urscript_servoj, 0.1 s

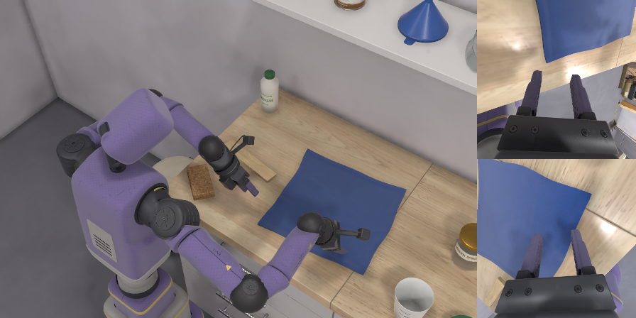R joints 132 107 -126 107 63 -63 -114, 327 -454 108, 52 -23 -82, -77 -55 -34, 37. L joints 96 1 -95 101 69 -60 -80, 312 -170 122, 24 -48 -85, -18 -88 44, 37. Torso joints 379. Camera -480 -806 1438, 50 42 -76, 61 -79 -3
servoj([2.3061, 1.8707, -2.1972, 1.8712, 1.1070, -1.0971, -1.9837]) # right
rq_move(116) # right
servoj([1.6741, 0.0128, -1.6574, 1.7587, 1.2040, -1.0435, -1.3991]) # left
rq_move(116) # left
set_torso([0.379])

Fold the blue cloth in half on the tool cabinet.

servoj([2.1705, 1.8463, -2.1648, 1.8146, 1.0891, -0.9208, -2.1737]) # right
servoj([1.6638, -0.0313, -1.7365, 1.7155, 1.1115, -0.9394, -1.6501]) # left
set_torso([0.377])
